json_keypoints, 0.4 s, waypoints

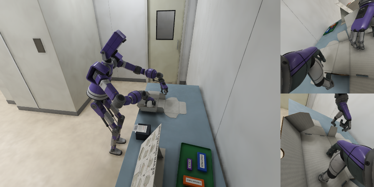R 474 -27 17, 1 1 -100, 71 70 1, 76, tips 16 2 124, 20 89 126, 4 96 125, -13 95 122. L 612 132 67, 10 -14 -99, -56 81 -17, 27, tips 17 -19 106, 16 -78 108, 6 -43 74, -10 -40 66. Base. Camera 675 -1299 995, -19 82 -54, 98 20 -4
{"right": {"points": [472.5, -28.2, 136.9, 439.5, -61.0, 16.3, 507.6, 6.2, 17.4], "thumb": [15.6, 2.2, 124.3], "index": [20.0, 89.2, 126.0], "middle": [3.8, 96.5, 124.9], "ring": [-12.6, 95.3, 121.6]}, "left": {"points": [600.2, 148.7, 185.3, 599.0, 151.0, 63.0, 625.5, 112.9, 71.1], "thumb": [17.0, -18.7, 105.9], "index": [15.9, -78.4, 107.7], "middle": [6.1, -43.3, 74.2], "ring": [-9.9, -40.1, 66.1]}, "base": [0.0, 0.0, 0.000]}

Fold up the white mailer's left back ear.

{"right": {"points": [469.9, -31.6, 117.9, 435.3, -66.5, -2.3, 505.8, 3.4, -1.9], "thumb": [14.5, 0.7, 124.4], "index": [20.5, 92.7, 125.7], "middle": [3.9, 96.4, 124.9], "ring": [-12.7, 94.9, 121.6]}, "left": {"points": [600.9, 87.4, 168.9, 598.7, 90.3, 46.5, 626.8, 50.7, 55.0], "thumb": [19.7, -15.7, 106.4], "index": [15.2, -79.0, 107.1], "middle": [6.1, -44.0, 74.7], "ring": [-9.9, -40.1, 65.6]}, "base": [0.1, 0.0, 0.000]}
